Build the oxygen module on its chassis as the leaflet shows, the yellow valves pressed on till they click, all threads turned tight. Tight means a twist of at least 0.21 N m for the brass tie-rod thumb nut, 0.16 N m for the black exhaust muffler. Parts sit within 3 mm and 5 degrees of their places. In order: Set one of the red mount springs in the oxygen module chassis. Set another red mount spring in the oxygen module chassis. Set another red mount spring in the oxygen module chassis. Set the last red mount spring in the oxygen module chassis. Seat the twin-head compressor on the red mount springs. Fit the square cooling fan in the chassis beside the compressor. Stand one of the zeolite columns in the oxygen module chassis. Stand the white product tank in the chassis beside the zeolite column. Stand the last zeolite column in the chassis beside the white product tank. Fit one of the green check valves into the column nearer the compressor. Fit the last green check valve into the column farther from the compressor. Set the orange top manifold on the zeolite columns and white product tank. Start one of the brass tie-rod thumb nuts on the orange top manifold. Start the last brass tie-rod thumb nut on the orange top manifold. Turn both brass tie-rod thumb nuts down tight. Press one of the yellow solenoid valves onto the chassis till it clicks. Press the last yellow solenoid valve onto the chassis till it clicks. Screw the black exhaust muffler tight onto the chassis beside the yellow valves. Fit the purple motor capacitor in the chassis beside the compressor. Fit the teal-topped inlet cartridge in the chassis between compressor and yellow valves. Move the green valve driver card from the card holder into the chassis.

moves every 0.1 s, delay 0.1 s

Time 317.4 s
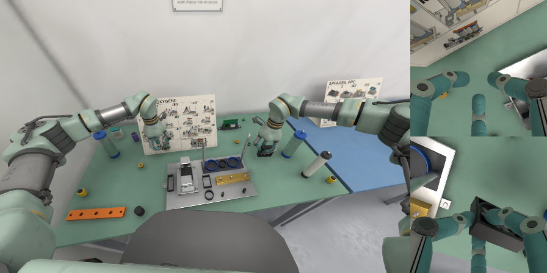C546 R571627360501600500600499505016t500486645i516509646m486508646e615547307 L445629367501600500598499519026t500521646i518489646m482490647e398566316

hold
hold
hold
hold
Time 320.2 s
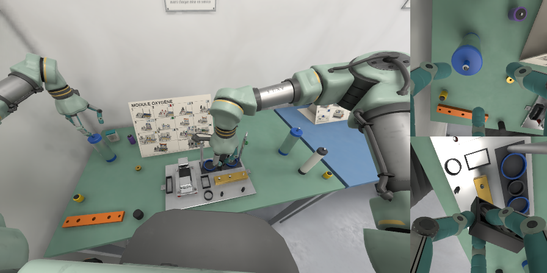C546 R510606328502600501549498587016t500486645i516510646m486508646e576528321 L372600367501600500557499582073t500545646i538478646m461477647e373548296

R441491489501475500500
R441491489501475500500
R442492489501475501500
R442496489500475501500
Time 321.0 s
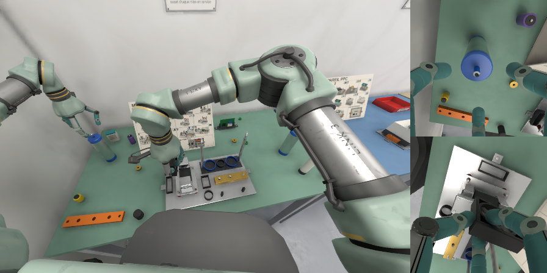C546 R466608321501600503487497599016t500486646i516509646m486508646e533529322 L370601367500600500555500583073t500545646i538478646m461477647e373549296

R478549495
R490549497
R497543498
R500534499
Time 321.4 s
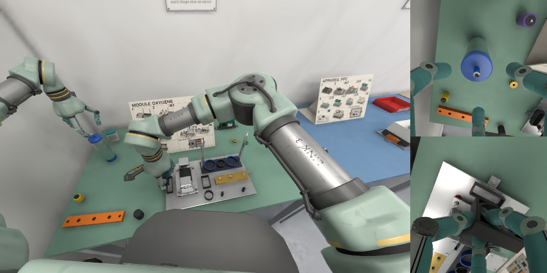C546 R460626320500600503482497598016t500486646i516509646m486508646e526542322 L371601367500600500555500583073t500545646i538478646m461477647e373549296

R501526498
R502515498
hold
hold
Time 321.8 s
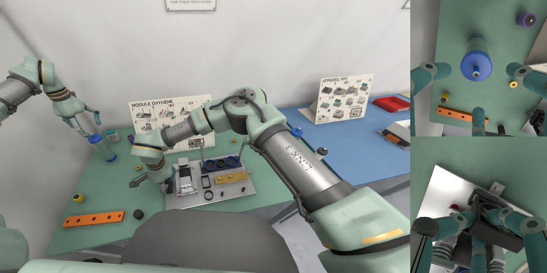C546 R460634320500600504482497598016t500486646i516509646m486508646e525547322 L370601367500600500555500583073t500545646i538478646m461477647e373549296

R501498499
hold
R501498499
hold
L502498498
R502499499 L503498498
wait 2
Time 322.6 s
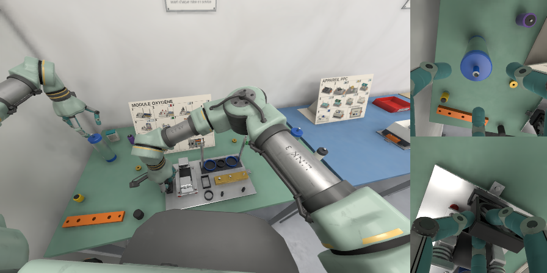C546 R460634320500600504482496598016t500486646i516509646m486508646e525547322 L371601367500600500555500583073t500545646i538478646m461477647e373549296

L502498499
hold
Rt501513493i471489480m529489480
R501499499498500499500 L500501498
R501499500495500498500 L498507497
R500500500494500498500i472489482 L497514496
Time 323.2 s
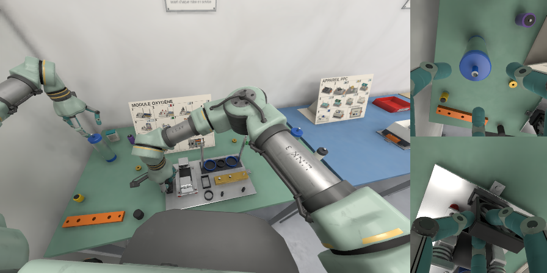C546 R460634320501600502482498598016t500486646i516509645m486508646e525548322 L371602367500600500556500583073t500545646i538478646m461477647e373549296

R500502499496500499500 L498520497
R501503499 L500524498
R501502501 L501526498
R501501501501500500500 L502522498t500495500i496503500m504503500
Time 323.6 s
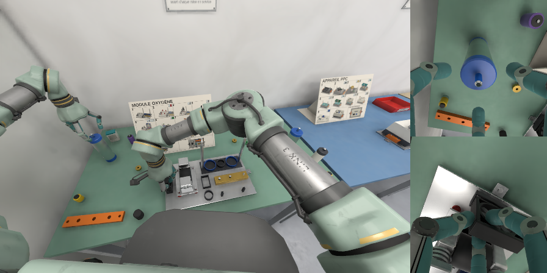C546 R460635320502600497482503598016t500486646i516509646m486508646e524549322 L370610367500600500555500583073t500545646i538478646m461477647e373554296

R501503498504500501500 L502515498
R502505496505500501500 L502508498t500495500i496502500m504503500
R502506495505500501500 Lt500495500i496502500m505502500
R502507496 Lt500495500i496502500m505502500
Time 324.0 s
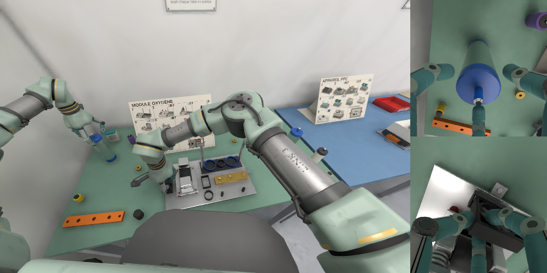C546 R460637320502600501482499598016t500486646i516509646m486508646e524550322 L370616367500600500555500583064t500540646i535480646m465480647e373556295

R502508497 Lt500495500i496502500m505502500
R501507499 L501498499t500495500i496502500m504503500
R501503499 Lt500495500i496502500m504503500
Lt500501500i496502500m504503500
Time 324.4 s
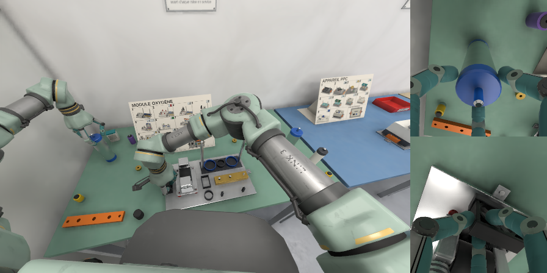C546 R460640320501600503482498598016t500486645i516509645m486508646e523551322 L370616367500600500555500583052t500534647i530482646m471483647e373556295

Rt501512494 Lt500499500i500501500m501500500
Lt500491497i490506497m510506496
Lt500482494i480512492m521512491
Lt500477491i473516487m528516486
hold
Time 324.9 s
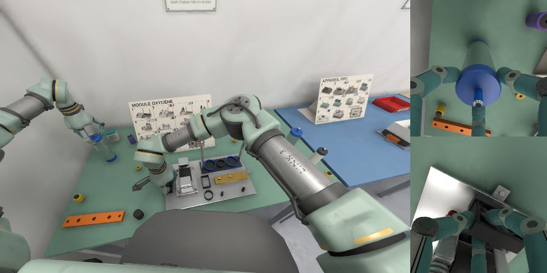C546 R460640320501600503482497598016t500486645i516509645m486508646e523551322 L370616367500600500555500583047t500532646i528484646m473485646e373556296

Rt500506497i484494492m516494491 Lt500469485i463521476m536521476
Rt500501500i499500500m501500500 Lt500465482i459524471m540523471
Rt500499500i501501500m499501500 Lt500465481i459524470m541524470
Rt500497500i502501500m498501500
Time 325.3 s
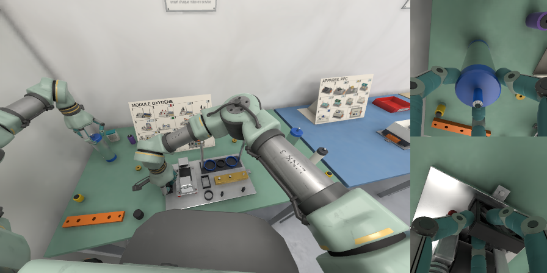C546 R460640320501600503482497598019t500485646i517510646m484509647e523551322 L370616367500600500555500583046t500531646i527483646m474485646e373556296

Rt500496500i503502500m498502500 Li459525470
Rt500492500i505503500m495503500
Ri505503501m495503500
Rt500495501i502501501
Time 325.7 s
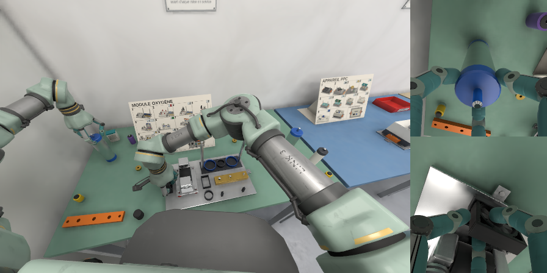C546 R460640320501600503482497598031t500477646i522513646m480512647e523552322 L370616367500600500555500583046t500531645i527483646m474485646e373556295

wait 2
Rt500499500
hold
R501491499 L502491498
R501479499 L503481498
R503463499500503500500t500492500i507504500m493504500 L512469499500502500500m542523470
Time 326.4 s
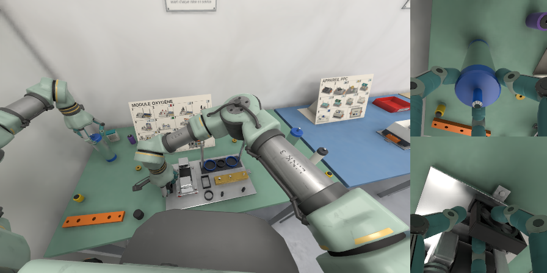C546 R460639320501600503482498598035t500475647i522513647m478513647e524549322 L370615366500600500555500583046t500531645i527483646m474485646e373555295

R508451499500508500500t500490500i508505500m492505500e512473502 L527461500500505501500
R516445500500512500500m493504500e520469503 L543459501500509501500
R528447503500514500500t500497500e530467504 L554462502500512500500e512489513
R540455505500515500500 L559467502500513500500
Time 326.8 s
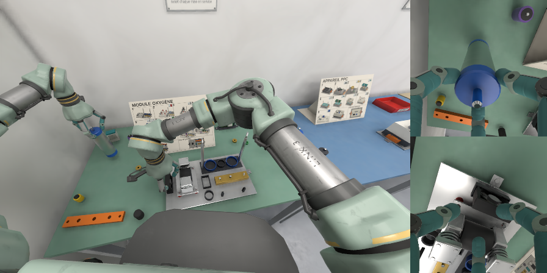C546 R464621320501600503492497600052t500465647i529517647m471517647e532537323 L380603367499600500562500579046t500530645i527483646m474484646e375549297

R551467507500516500500i501500500 L560470502500514500500
R557478508500516500500 L560470502500514500500
R561487508500516500500 L560470502500514500500
R561492508499515500500 L560470502500514500500
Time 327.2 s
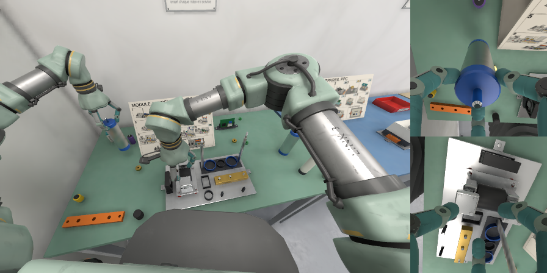C546 R482610323502600503513497599054t500465647i530518647m470517647e551529324 L402592369499600500575500566046t500530645i527483646m474484646e380545304

R562494508499515500500 L560470502500514500500
R562495508500515500500 L560470502500514499500
R562495508500515500500 L560470502500514499500
R562495508500515500500 L560470502500514500500
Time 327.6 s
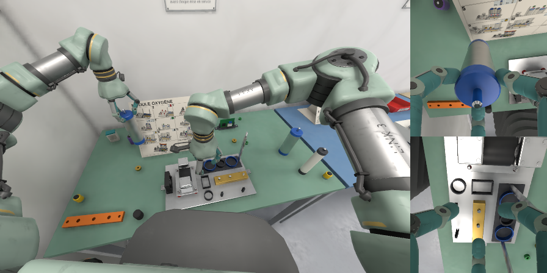C546 R505608327501600502532498595054t500465647i530518647m470518647e574528321 L424582370500600500586500551046t500530645i527483646m474484646e390538312

R562495509500516500500 L560470502500514500500
R562495508500516500500 L560470502500514500500
R563496508499515500500 L559470501500513500500
R562495508499515500500 L559470499500513500500e548482519
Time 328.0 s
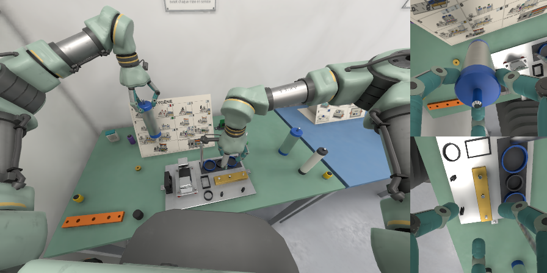C546 R527606330501600501551498586054t500465647i530518647m470518647e595527313 L446572371500600500594500535046t500530645i527483646m474484646e404529320

R562495508500515499500 L559470497501514500500
R562495508500515499500 L559470493500514500500
R562495508500515500500 L558470489500514500500
R561494509500516500500 L557470484500514499500
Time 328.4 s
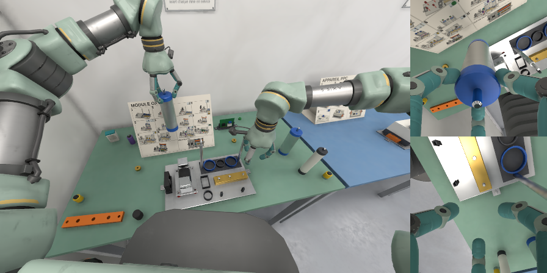C546 R551605334501600500567499574054t500465647i530518647m470518647e613528301 L468561370499600500598501518046t500530645i527483646m474484646e421522324

R561495509500516500500 L556471479501514499500
R560495509500515499500 L554473473501514499500
R560495508500515500500 L552478469500514500500t500466483m542523470
R560494508501515500500 L548492467500514500500e534498503
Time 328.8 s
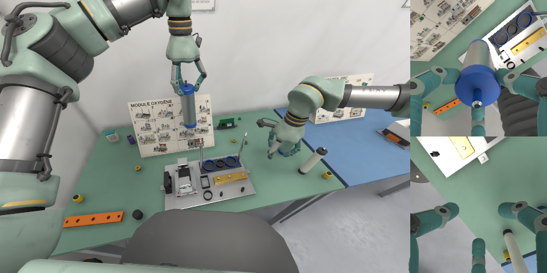C546 R573604338501600500580500560054t500465647i530518647m470518647e624530289 L489552363500600501600500499046t500530645i527483646m474484646e435514324

R560494509501515500500 L542513470500513500500
R560495509500515499500 L532535476500511500500
R559495510500516499500 L519550486500507499500
R558495509500515499500 L507559493500504499500
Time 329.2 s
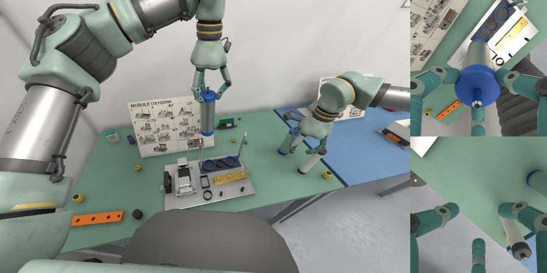C546 R596602342500600500591500542054t500465647i530518647m470518647e630532280 L504559353499600501599501483046t500530645i527483646m474484646e441522328

R557495508500515499500 L500562497
R551494507500513499500 L498562497e496553511
R543495505501511500500 L498562497e496552508
R529496503501508500500 L499558497
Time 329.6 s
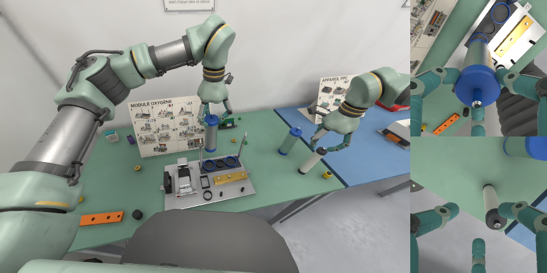C546 R618601345500600500597500525054t500465647i530518647m470518647e633533276 L505583352500600501598500481046t500530645i527483646m474484646e439542332

R515497500 L498552498
R503497499500501499500 L498542499
L498532499
L498520499
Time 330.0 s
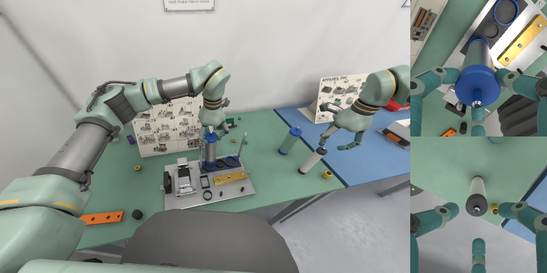C546 R623600346500600500598500520054t500465647i530518647m470518647e633533276 L505602352500600501598500481046t500530645i527483646m474484646e437554333

L499509498500500500500
hold
hold
hold
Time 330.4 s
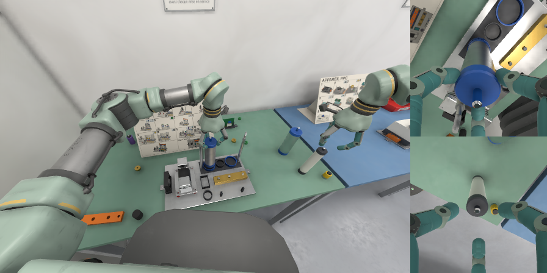C546 R623600346500600500598500520054t500465647i530518647m470518647e633533276 L505607352500600501598500481046t500530645i527483646m474484646e438556333

hold
L498497499
hold
R497498499 L496497499
R496498499 L496497499
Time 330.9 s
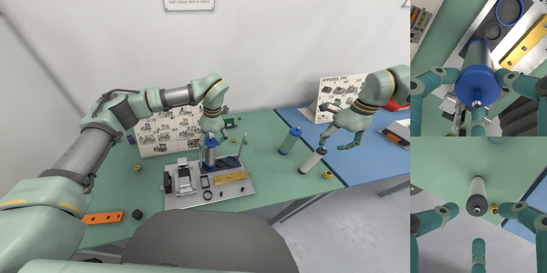C546 R623600346500600500598500520054t500465647i530518647m470518647e633533276 L505607352500600501598500481046t500530645i527483646m474484646e437556333

L496497499i459526469
hold
hold
hold
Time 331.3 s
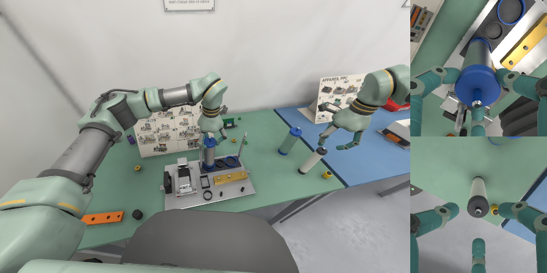C546 R623600346500600500598500520054t500465647i530518647m470518647e633533276 L504607352500600501598500481046t500530645i528483646m474484646e437556333

R500505496 L500498497t500468484i460524471m540522472
R501513495 L500499495t500470486i462523474m538521475
R501524495 L500500495t500472487i464522476m536520477
R500529497t500505500i496497500m504498500 L500501496t500473488i465521477m535519478
R499525498i495497500m505497500 L499502498t500473489i466521479m534518480
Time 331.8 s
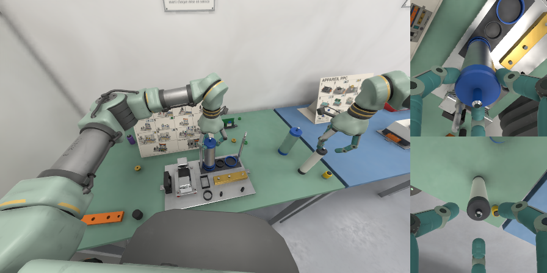C546 R623607345500600500598500520053t500465647i530517647m470517647e634537276 L505607351500600501598500481046t500531645i528483646m474484646e437556333

R498515499t500505500i495497500 L499505499t500474489
R498506499t500505500i495497500m505497500 L498508499
Rt500505500i495497500m505497500 L498511498t500474489i467520480m533517481
Rt500505500i495497500m505497500 L499507498
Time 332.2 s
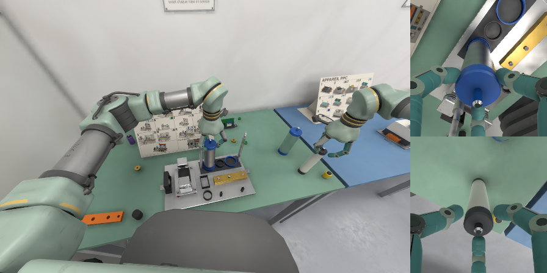C546 R623613345500600500598500520039t500472647i524514647m476514647e634539276 L505611351500600500598500481046t500531646i528484646m474484646e437559332

Rt500505500i495497500m505497500
Rt500505500i497499500m505497500
Rt500506497i492495496m507496496
Rt500515492i479488488m520489489 Lt500475490i467519481m532517482
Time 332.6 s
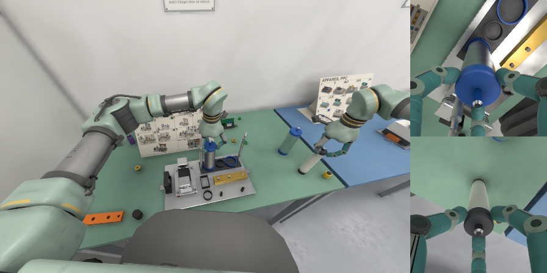C546 R623613345500600500598500520032t500476647i521512647m479512647e634539276 L505612351500600501598500481046t500531646i528484646m474484646e437559333

Rt500524487i469482479m530483480
Rt500526486i468481477m531482478
R499495498 L498500498t500481493i475515487m525513488
R498487498500499500500m530482479 Lt500493498i491505497m509505497
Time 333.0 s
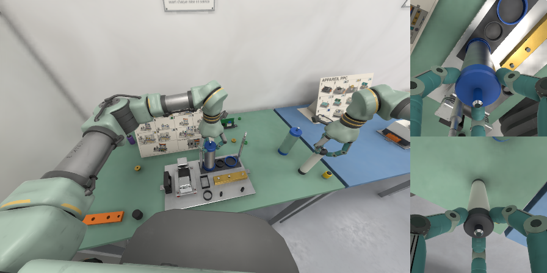C546 R623613345500600500598500520029t500478646i520511646m481511646e634539276 L505612351500600501598500481047t500531646i528483646m474484646e437559332

R496476498500498500500t500525487 Lt500501500i501500500m499500500
R487466496500494500500 L499499499t500502500i501499500m498499500
R475460493500491500500 L499497499t500503500i502499500m497499500
R459465489500488500500 L499487499t500504500i502499500m497498500e505495501
